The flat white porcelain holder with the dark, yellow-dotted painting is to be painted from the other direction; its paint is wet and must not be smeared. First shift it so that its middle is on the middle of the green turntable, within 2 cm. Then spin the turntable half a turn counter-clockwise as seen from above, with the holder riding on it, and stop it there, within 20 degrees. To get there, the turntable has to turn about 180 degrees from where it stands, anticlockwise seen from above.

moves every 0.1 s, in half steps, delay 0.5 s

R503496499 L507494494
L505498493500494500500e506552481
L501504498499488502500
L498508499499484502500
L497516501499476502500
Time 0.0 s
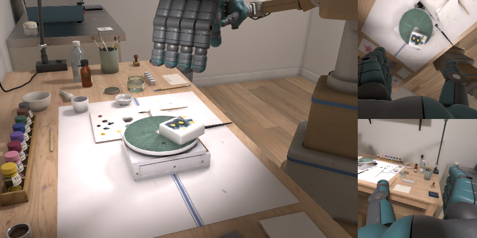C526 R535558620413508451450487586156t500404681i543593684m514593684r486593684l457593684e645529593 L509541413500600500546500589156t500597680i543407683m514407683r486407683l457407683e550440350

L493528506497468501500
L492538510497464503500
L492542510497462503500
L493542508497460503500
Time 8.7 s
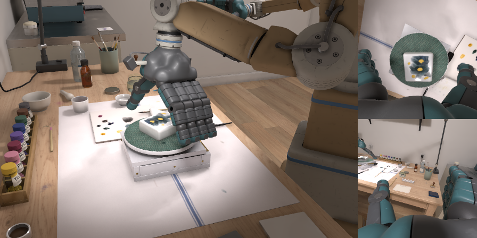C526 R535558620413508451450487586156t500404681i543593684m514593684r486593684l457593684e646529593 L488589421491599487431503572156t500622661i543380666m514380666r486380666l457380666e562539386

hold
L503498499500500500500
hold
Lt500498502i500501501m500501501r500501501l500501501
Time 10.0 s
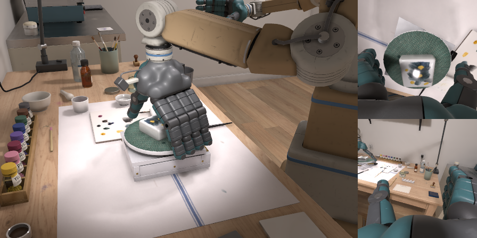C526 R535558620413508451450487586156t500404681i543593684m514593684r486593684l457593684e646529593 L488594421500600500431500573156t500615668i543390673m514390673r486390673l457390673e559535380

Lm500504501r500504501
hold
hold
hold
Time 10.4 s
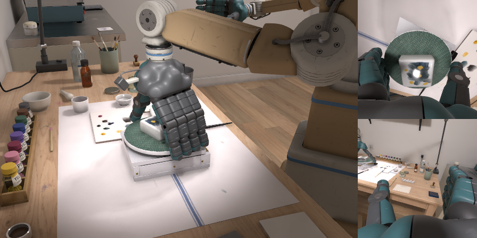C526 R535558620413508451450487586156t500404681i543593684m514593684r486593684l457593684e646529593 L488594421500600500431500573156t500606675i543399680m514399680r486399680l457399680e559535380

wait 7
L501496498500494500500
L501496498500484500500
L503498499500468500500
L503498499500456500500
L503496499499442502500
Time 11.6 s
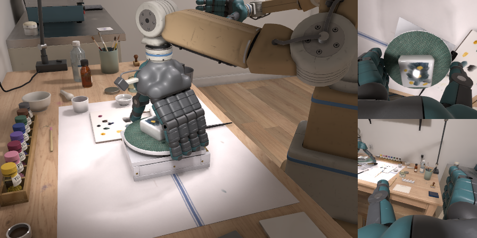C526 R535558620413508451450487586156t500404681i543593684m514593684r486593684l457593684e646529593 L488594422500600500431500573156t500605675i543399678m514399678r486399678l457399679e559535380

L501496498499430502500
L502498501500424500500
L500498500500422500500
L500496500500422500500
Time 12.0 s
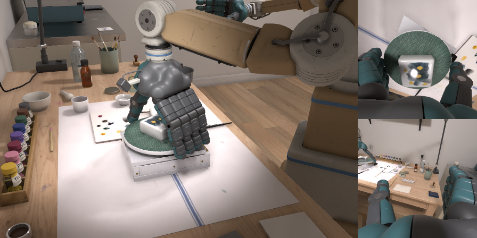C526 R535558620413508451450487586156t500404681i543593684m514593684r486593684l457593684e646529593 L488594422500600500423500563156t500605675i543399678m514399678r486399678l457399679e559535380

L500496500500422500500
L500496500499422502500
L500496500499422502500
L500496500500422500500
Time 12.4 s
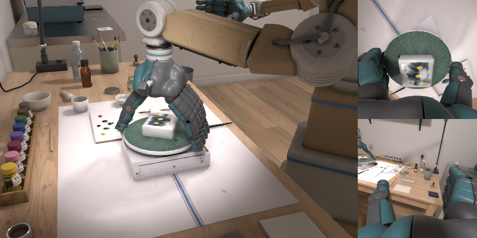C526 R535558620413508451450487586156t500404681i543593684m514593684r486593684l457593684e646529593 L488594422500600500402500518156t500605675i543399678m514399678r486399678l457399678e559535381

L500498500500422500500
L500498500499422502500
L500496500499422502500
L501498498500422500500t500493504i500503502m500505503r500505503l500503502
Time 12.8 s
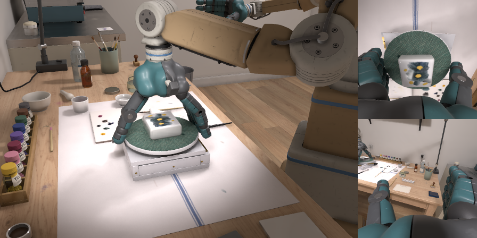C526 R535558620413508451450487586156t500404681i543593684m514593684r486593684l457593684e645529593 L488594422500600500408500460156t500605675i543399678m514399678r486399678l457399678e559535381

L500498500500422500500
L500498500499422502500
L501498498499422502500
L501498498500428500500
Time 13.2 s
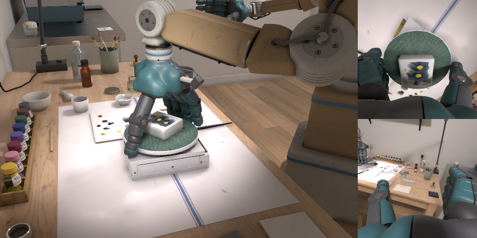C526 R535558620413508451450487586156t500404681i543593684m514593684r486593684l457593684e645529593 L488594422500600500447500415156t500605675i543399678m514399678r486399678l457399678e559535381

L499498497498434499500
L499498497498444499500
L501498498500454500500
L501498498500466500500
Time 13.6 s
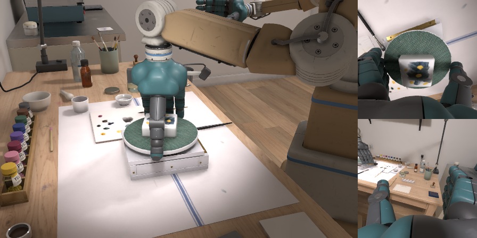C526 R535558620413508451450487586156t500404681i543593684m514593684r486593684l457593684e645529593 L488594422500600500503500400156t500606675i543399679m514399679r486399679l457399679e559535381

L501498498498478499500
L501498498498488499500
hold
hold
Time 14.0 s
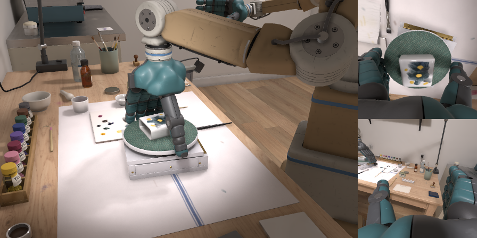C526 R535558620413508451451487586156t500404681i543593684m514593684r486593684l457593684e645529593 L487594422500600500551500414156t500606675i543399679m514399679r486399679l457399679e559535381

Lt500493504m500503501r500503501
Lt500497502i500501501m500501501r500501501l500501501
Lt500501500i500499500m500499500r500499500l500499500
Lt500501499i500499499m500499499r500499499l500499499
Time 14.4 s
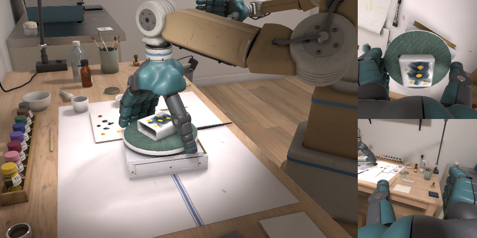C526 R535558620413508451450487586156t500404681i543593684m514593684r486593684l457593684e645529593 L487594422500600500567500426156t500606675i543399679m514399679r486399679l457399679e559535381

Lt500501498i500498498m500498498r500498498l500498498
Lt500502498i500497498m500497498r500497498l500497498
Lt500504497i500496497m500496497r500496497l500496497
Lt500510493i500490493m500490493r500490493l500490493
Lt500514489i500485490m500485490r500485490l500485490
Lt500513489i500485490m500485490r500485490l500485490
hold
